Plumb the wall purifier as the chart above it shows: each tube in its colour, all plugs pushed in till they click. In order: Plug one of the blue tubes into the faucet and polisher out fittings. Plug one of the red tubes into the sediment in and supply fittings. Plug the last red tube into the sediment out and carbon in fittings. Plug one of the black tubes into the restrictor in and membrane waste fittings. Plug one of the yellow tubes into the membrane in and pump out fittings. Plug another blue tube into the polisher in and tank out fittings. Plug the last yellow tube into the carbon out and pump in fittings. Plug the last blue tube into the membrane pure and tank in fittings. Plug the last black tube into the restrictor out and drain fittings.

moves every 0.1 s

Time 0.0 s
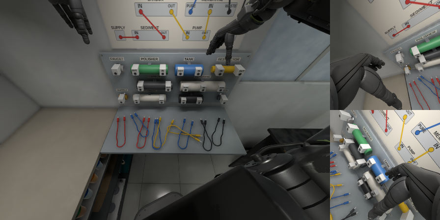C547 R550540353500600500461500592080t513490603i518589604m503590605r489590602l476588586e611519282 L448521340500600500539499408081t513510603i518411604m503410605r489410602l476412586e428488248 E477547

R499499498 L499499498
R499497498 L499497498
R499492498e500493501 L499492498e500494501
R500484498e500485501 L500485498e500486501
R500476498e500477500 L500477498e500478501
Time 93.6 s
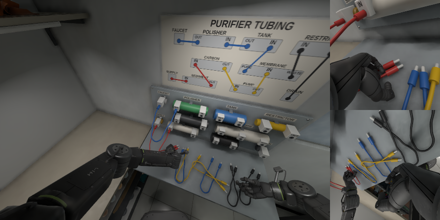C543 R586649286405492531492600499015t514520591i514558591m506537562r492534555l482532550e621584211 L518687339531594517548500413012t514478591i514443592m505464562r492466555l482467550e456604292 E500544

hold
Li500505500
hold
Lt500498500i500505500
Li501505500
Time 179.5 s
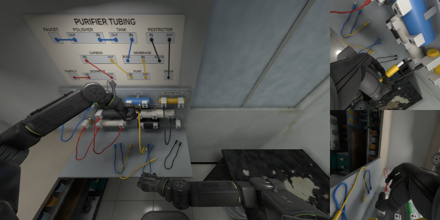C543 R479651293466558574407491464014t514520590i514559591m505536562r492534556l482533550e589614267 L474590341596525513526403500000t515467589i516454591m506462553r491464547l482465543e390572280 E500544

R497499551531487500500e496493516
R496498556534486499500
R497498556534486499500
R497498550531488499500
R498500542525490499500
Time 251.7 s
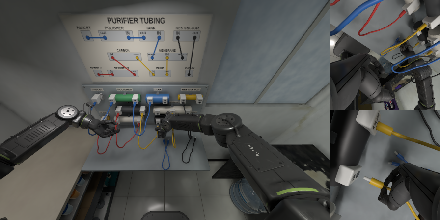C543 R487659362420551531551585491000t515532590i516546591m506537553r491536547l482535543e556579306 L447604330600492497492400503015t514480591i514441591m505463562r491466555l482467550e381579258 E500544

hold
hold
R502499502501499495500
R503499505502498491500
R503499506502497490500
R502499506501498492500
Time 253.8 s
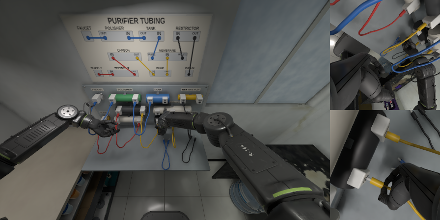C543 R487659368427560533561579493000t515533590i516546592m506537553r491536547l482535543e549578307 L447604330600492496492400503015t514480591i514441591m505463562r491466555l482467550e381580259 E500544

R500498510507508491500e481502498
R499498511508508490500e485519492
R502498512505506497500e496527490
R504497514501502505500e503525491
R505497514500500502500t505525478e496515493
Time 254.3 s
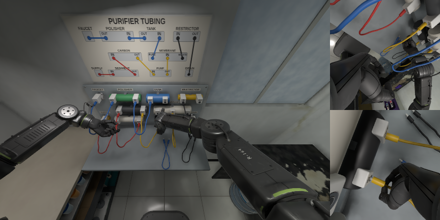C543 R486658372433561543565576493000t515535589i515548591m506537553r491536547l482535543e547584306 L447604331600492496492400502015t514480591i514441591m505463562r491466555l482467550e382580260 E500544

R505498514500499496500e486507495
R503500510500499498500e490507495
R504500510501500505500t505524479e502510495
R505500511501500508500
hold
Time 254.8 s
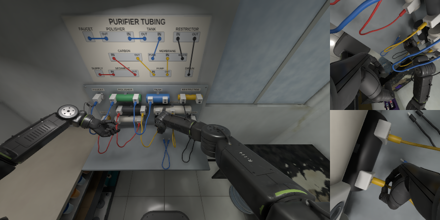C543 R487658373432560542564577493000t515535589i515548590m506537553r491536547l482535543e547588304 L447604331600492496492400502015t514480591i514441591m505463562r491466555l482467550e382580261 E500544

hold
hold
hold
R503500504t505521483i507473480r500500501
R503498498t502509493i503485492m500499504r500499503l501499502 L503503502500500501500
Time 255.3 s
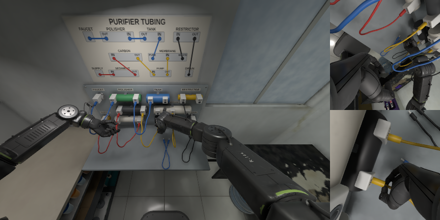C543 R487658373431558543562578493000t515534589i515548590m506537553r491536547l482535543e548589304 L447604331600492496492400502015t514480591i514441591m505463562r491466555l482467550e382580261 E500544

R510492491t500493500i500503500m499501506r500498507l501499504 L509512496505504505500
R517486482t499487503i498511501m499500508r500499504l501498506 L516521487512508511500
R521481465500498501500t499486503i498512501m500500506e553517489 L524530477519512516500
R520480449502497502500t500490502r500500502l500499503e555538473 L530535470524515519500
R511483441506494504500t500497499i500502500e548551460 L534539470526517520500
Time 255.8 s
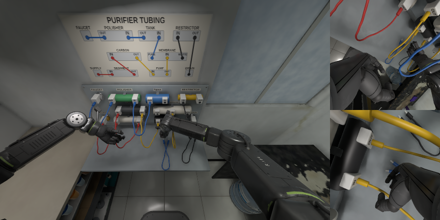C543 R492653359429558541561579495016t514519592i514559592m505537562r491534553l482532549e564592299 L454616323598512483509402482015t514480591i514441591m505463562r491466555l482467550e381580257 E500544

R503486439511490507500e541548456 L535541473527517520500
R497491437513487508500t500501499r500500502e536542453 L536543477526517520500
R498493435513485508500e533540448 L537544479526517520500
R505494434512485507500e531538442 L539544480526518520500
R513494434511484505500e531534437 L540544481527518521500
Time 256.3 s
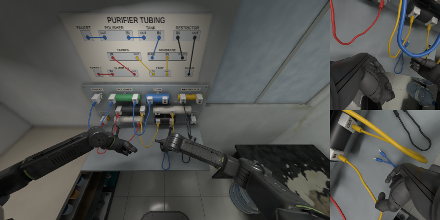C543 R492650333418545535553583518015t514520590i514559592m506537562r491534555l482532550e579610280 L469635313584547471525421444015t514480591i514441591m505463562r491466555l482467550e384586258 E500544

R523495437509485502500e533526435 L541544484527518521500
R533496442506486499500e537513441 L541544486527518520500
R543496450503487496500 L542545489527518520500
R551497459501488494500 L543546492526518520500
R558497470498490491500 L543548494526518521500
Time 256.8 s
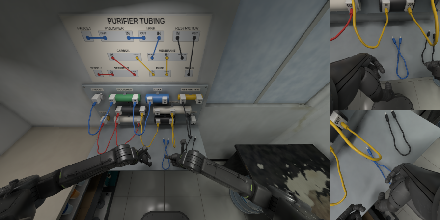C543 R504649314414545523550580532015t514520590i514559592m506537562r491534555l482532550e595615259 L483653309561575474524451416015t514480591i514441591m505463562r491466555l482467550e396601263 E500544

R563498480496491489500 L543549496526518521500
R565498490494493487500e546459495 L542550498527519521500
R564498498493494487500e541456501 L541550500526519520500
R557498504493496487500e532460504 L536546502523517518500
R546498506494497489500e522469504 L529539503519514515500
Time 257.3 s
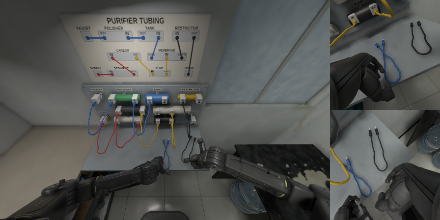C543 R532649310422561511561573531015t514520590i514559592m506537562r491534555l482532550e612599256 L500675309530595494505492400015t514480591i514441591m505463562r491466555l482467550e415616265 E500544

R530499505 L518525502512509510500
hold
hold
L499502499501500501500
hold
